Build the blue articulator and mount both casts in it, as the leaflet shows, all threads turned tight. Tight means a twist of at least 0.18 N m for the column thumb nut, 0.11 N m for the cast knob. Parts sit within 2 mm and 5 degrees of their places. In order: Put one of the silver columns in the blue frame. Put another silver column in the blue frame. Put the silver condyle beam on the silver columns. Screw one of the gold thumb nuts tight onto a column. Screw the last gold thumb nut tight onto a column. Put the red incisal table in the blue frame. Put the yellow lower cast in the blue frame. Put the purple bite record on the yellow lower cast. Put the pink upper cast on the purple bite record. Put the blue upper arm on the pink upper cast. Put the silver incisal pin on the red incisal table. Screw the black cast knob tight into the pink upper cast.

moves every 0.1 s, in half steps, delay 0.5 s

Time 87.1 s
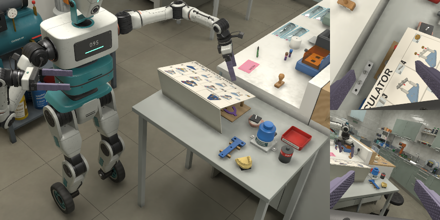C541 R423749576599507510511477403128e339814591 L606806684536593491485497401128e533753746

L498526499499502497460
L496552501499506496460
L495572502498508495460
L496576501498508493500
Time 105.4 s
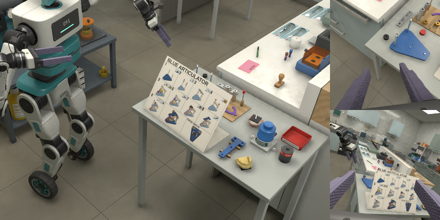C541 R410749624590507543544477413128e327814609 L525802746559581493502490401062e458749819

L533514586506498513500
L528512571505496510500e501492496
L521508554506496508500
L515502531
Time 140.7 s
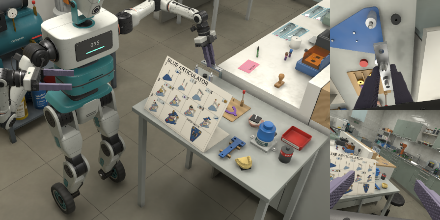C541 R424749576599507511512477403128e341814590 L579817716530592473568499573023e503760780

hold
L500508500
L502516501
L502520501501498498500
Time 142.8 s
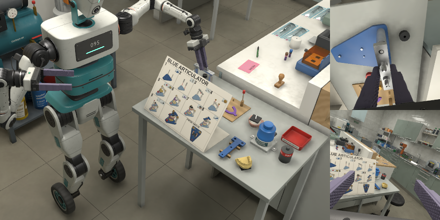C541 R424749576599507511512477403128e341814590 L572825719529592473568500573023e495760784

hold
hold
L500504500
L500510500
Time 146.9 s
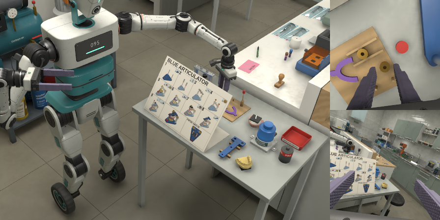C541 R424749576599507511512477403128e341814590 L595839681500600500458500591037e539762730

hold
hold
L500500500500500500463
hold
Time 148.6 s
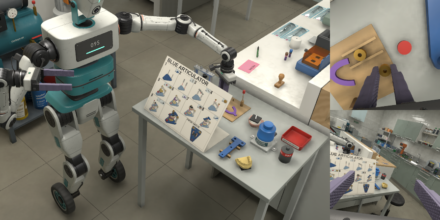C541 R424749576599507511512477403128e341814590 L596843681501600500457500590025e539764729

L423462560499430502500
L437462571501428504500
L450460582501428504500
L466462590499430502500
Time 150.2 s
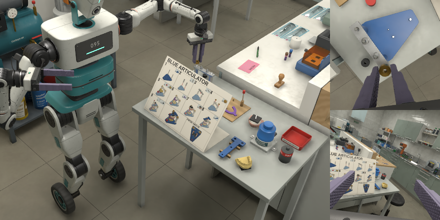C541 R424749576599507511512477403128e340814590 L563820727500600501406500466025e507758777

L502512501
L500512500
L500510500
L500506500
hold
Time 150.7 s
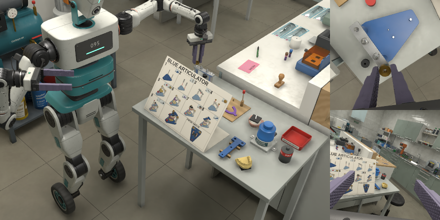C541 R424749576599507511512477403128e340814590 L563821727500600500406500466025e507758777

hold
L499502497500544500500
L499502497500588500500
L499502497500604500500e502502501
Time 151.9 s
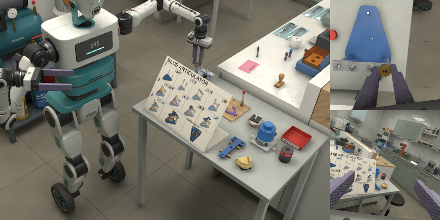C541 R424749576599507511512477403128e340814590 L563824728500600500421500561025e507758777

L498502499500606500500
L498502499502604501500
L498502499502604501500
Re502500501 L498502499502606501500e503504499
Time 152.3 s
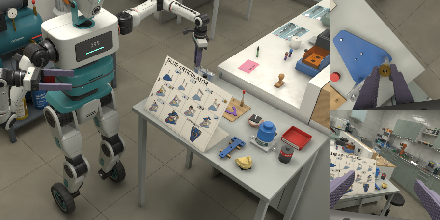C541 R424749576599507511512477403128e341814590 L563824727500600500488500599025e507758778

L498502499502606501500
L498502499502604501500
L498502499500604500500
L500502500500606500500e502504501
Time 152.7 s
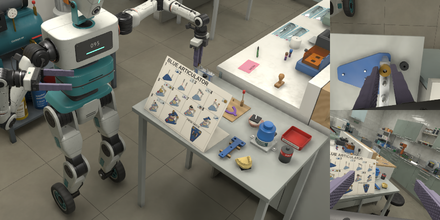C541 R424749576599507511512477403128e341814589 L563824727500600500563499578025e507758777

L500502500500606500500
L500502500500604500500
L500502500502604501500
L500502500502606501500
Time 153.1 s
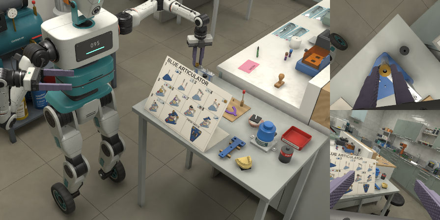C541 R424749576599507511512477403128e341814590 L563824727500600501599500510025e507758777

Re502500501 L500502500502606501500e501506498
L500502500501604503500
L500502500501604503500
L500502500500606500500
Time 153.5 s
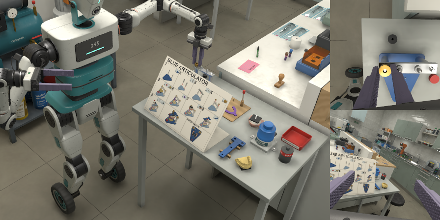C541 R424749576599507511512477403128e341814589 L563824727500600500577500436025e507758778

L500502500500598500500
L500502500500562500500
hold
hold
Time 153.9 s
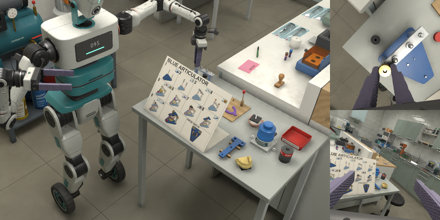C541 R424749576599507511512477403128e341814589 L563824727500600500518500402025e507758777

hold
L501502498500500500510
L501502498500500500504
hold
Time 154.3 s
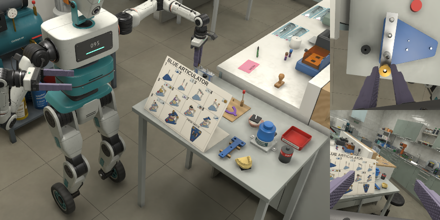C541 R424749576599507511512477403128e341814589 L563824727500600500453500412025e507757778

hold
hold
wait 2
L500500500
L500494500
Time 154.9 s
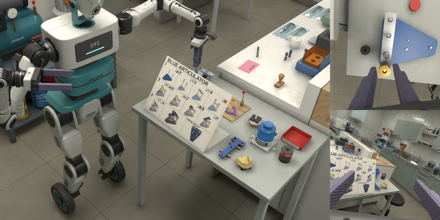C541 R424749576599507511512477403128e341814589 L563825727500600500453500412035e507757777

L499482502
L500478500500476500500e502506501
L500488500500434500500e504506499
L500498500500404500500e504502499
L500502500500396500500
L500500500500396500500
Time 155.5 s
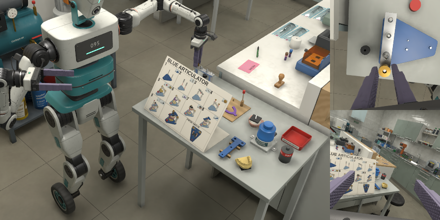C541 R424749576599507511512477403128e341814589 L563824727500600500453500412029e507757777

L500500500500396500500
L500500500500394500500e502504501
L500500500500394500500
L500500500500396500500
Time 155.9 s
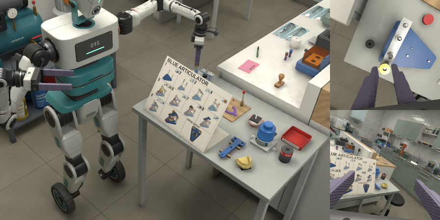C541 R424749576599507511512477403128e341814590 L563821727500600500494500400029e507758777

L500500500500396500500
Re502500501 L500500500500396500500e500504500
L500500500500394500500
L500500500500394500500
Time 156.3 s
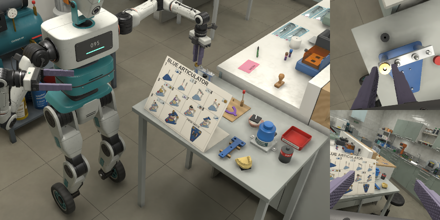C541 R424749576599507511512477403128e341814590 L563821727500600500567500425029e507758777

L500500500500396500500
L500500500500396500500e501502503
L500500500500396500500
L500500500500396500500
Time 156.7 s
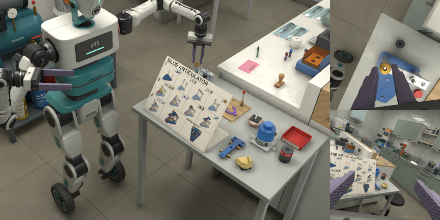C541 R424749576599507511512477403128e341814589 L563821727500600500600500495029e507758777

L500500500500394500500e499502502
Re494498504 L500500500500394500500
L500500500500396500500
L500500500498396499500e501502503
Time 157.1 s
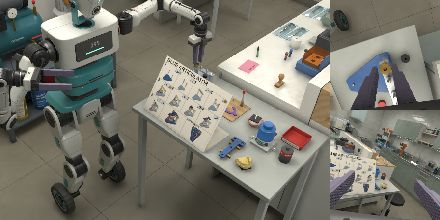C541 R424749576599507511512477403128e341814589 L563821727500600501574500568029e507758777

L500500500498394499500
L500508500500418500500
L500520500500462500500
L500520500
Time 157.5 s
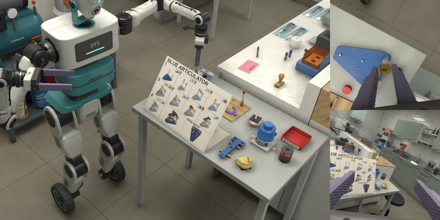C541 R424749576599507511512477403128e341814590 L563821727500600501513499599029e507758777

L500510500500500500500
hold
L500500500
hold
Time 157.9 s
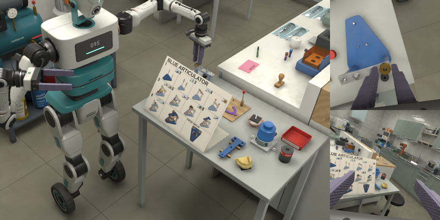C541 R424749576599507511512477403128e340814590 L563821727500600500440500580029e507758777

L500500500500500500471
hold
hold
hold
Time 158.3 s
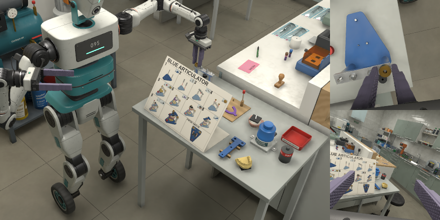C541 R424749576599507511512477403128e340814590 L563825727500600500433500574029e507757777

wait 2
L500500500500524500500
L500500500500566500500e502504501
L500500500500594500500
L500500500500604500500
L500500500500604500500
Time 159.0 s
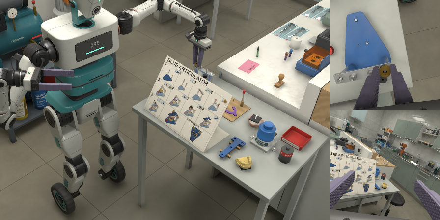C541 R424749576599507511512477403128e340814590 L563825727500600500433500574023e507757777

L500500500500604500500e502504501
L500500500500606500500
L500500500500606500500
L500500500500604500500
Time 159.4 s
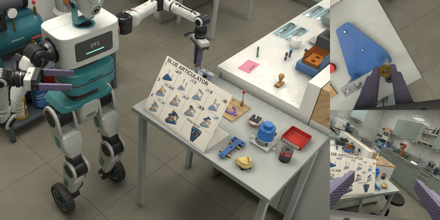C541 R424749576599507511512477403128e340814590 L563825727500600500469500595023e507758777

L500500500502604501500
Re502500501 L500500500502606501500e501506498
L500500500500606500500
L500500500500604500500
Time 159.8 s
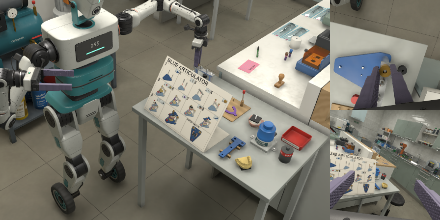C541 R424749576599507511512477403128e340814589 L563825727500600500546500589023e507758777

L498500499500604500500
L498500499500606500500
L498500499500606500500e502504501
L498500499502604501500
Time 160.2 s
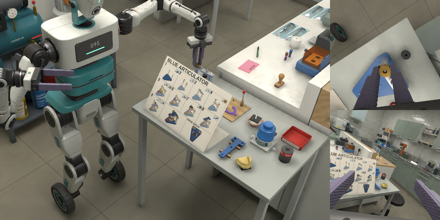C541 R424749576599507511512477403128e340814589 L563825727500600501596500529023e507758777

L498500499502604501500
L498500499500606500500
L498500499499606502500e502502501
L498500499501606503500
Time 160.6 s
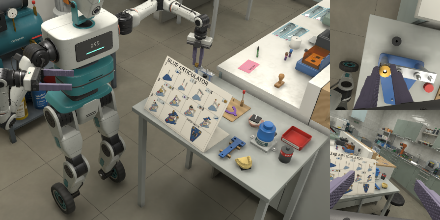C541 R424749576599507511512477403128e341814590 L563825727500600500588500452023e507757777

L498500499502604501500
L498500499500580500500
L498500499500540500500
hold
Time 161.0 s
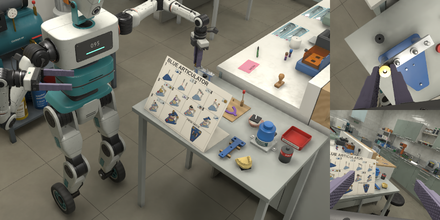C541 R424749576599507511512477403128e340814589 L563825727501600500528500404023e507757778

hold
L498500499500500500510
L498500499500498500506
hold
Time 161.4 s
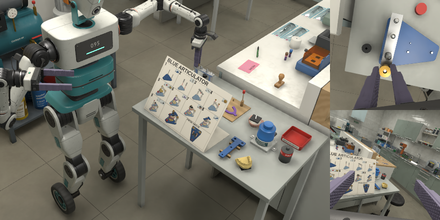C541 R424749576599507511512477403128e341814590 L563825727500600500457500410023e507757778

hold
L500498500
L502488501500500500500
L502478501500492500500
Re502500501 L500484500500454500500e503508499
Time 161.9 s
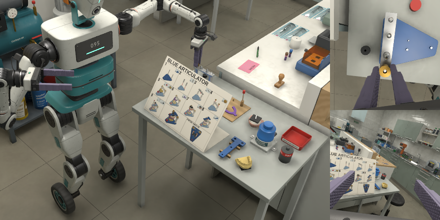C541 R424749576599507511512477403128e341814590 L563825727500600500453500412023e507757778

L500494500500414500500e503506499
L500500500500396500500
L500500500500392500500
L500500500500390500500e502502501
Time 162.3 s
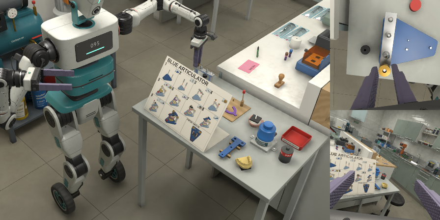C541 R424749576599507511512477403128e340814590 L563824727500600500453500412029e507757778

L500500500500390500500
L500500500500390500500
L500500500500392500500
L500500500500392500500e501504503
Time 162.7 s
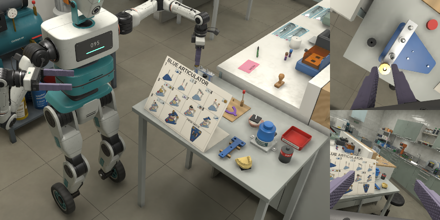C541 R424749576599507511512477403128e341814590 L563822727500600500505500400029e507758777

L500500500500390500500
L500500500500390500500
L500500500500392500500
L500500500500392500500e499502502
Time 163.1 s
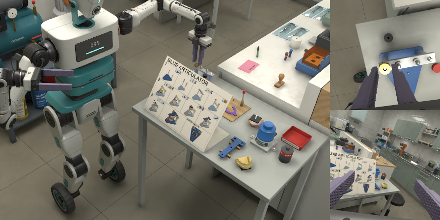C541 R424749576599507511512477403128e341814590 L563822727500600500577500436029e507757777

L500500500501390498500
L500500500500390500500
L500500500500390500500e502502501
L500500500500392500500
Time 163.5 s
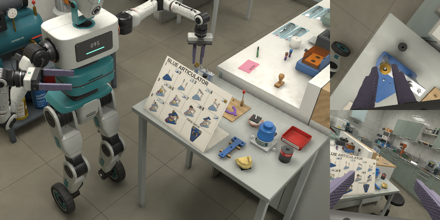C541 R424749576599507511512477403128e341814590 L563822727500600500599500514029e507757777

L500500500500392500500
L500500500498390499500
L500500500498390499500e499504502
L500500500500392500500
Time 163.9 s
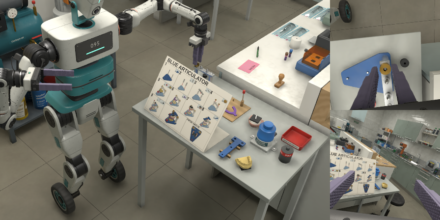C541 R424749576599507511512477403128e341814589 L563822727500600501557499582029e507757777

L500502500500400500500
L500512500500436500500
L500522500
L500518500
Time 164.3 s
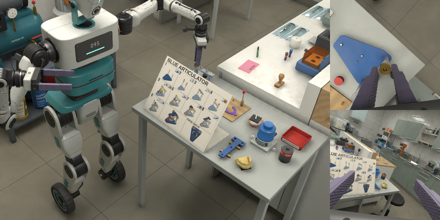C541 R424749576599507511512477403128e341814589 L563822727500600500479500598029e507757777

hold
hold
hold
L500500500500500500471
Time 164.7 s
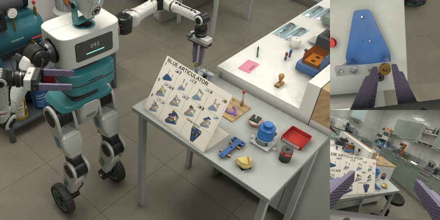C541 R424749576599507511512477403128e341814589 L563823727500600500422500562029e507757777

hold
hold
hold
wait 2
L500500500500524500500
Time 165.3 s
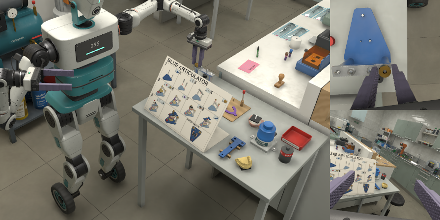C541 R424749576599507511512477403128e341814589 L563825727500600500421500562029e507757777

L500500500500568500500e502504501
L500500500500598500500
L500500500500608500500
L500500500500610500500
L500500500500610500500e502504501
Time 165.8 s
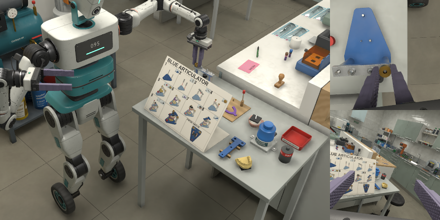C541 R424749576599507511512477403128e341814589 L563825727500600500421500562024e507757777

L500500500502608501500
L500500500502608501500
L500500500500610500500
Re502500501 L500500500500610500500e500504500
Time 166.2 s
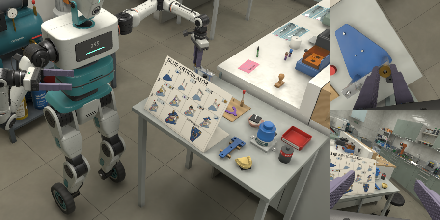C541 R424749576599507511512477403128e341814589 L563825727500600500474500597024e507757777

L500500500500610500500
L501500498500608500500
L501500498500608500500
L501500498500610500500e502502501
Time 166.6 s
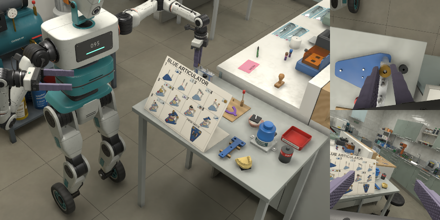C541 R424749576599507511512477403128e341814589 L563825728500600500553500585024e507757777

L498500499500610500500
L498500499500610500500
L498500499500610500500
L498500499500608500500e502504501
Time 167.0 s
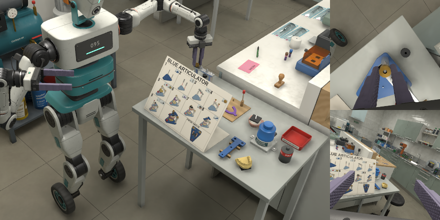C541 R424749576599507511512477403128e341814589 L563825728500600500598500519024e507757777

L498500499502608501500
L498500499502610501500
L498500499501610503500
L498500499499610502500e502504501
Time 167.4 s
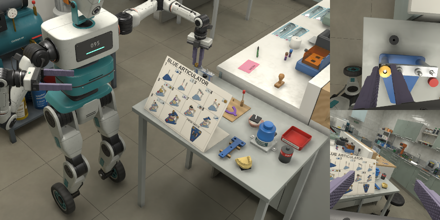C541 R424749576599507511512477403128e341814589 L563825728500600500580500440024e507757777

L498500499500584500500
L500500500500540500500
hold
hold
